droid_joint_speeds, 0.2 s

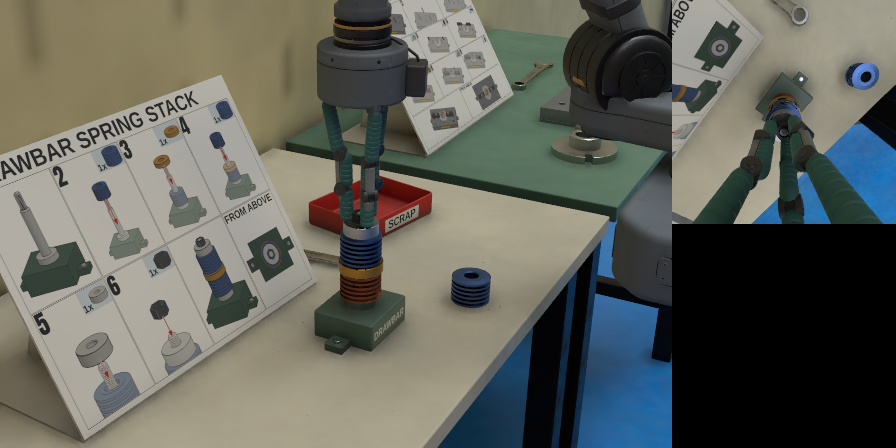R joints 8 -53 16 113 -16 59 -142, 441 199 159, 0 0 -100, -17 -99 0, 18. Torso joints 751. Camera -71 1151 631, 45 -79 -41, -87 -50 0

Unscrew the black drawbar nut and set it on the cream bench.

[0.03, -0.04, 0.04, -0.04, 0.00, 0.01, -0.72, 0.78, 0.000]
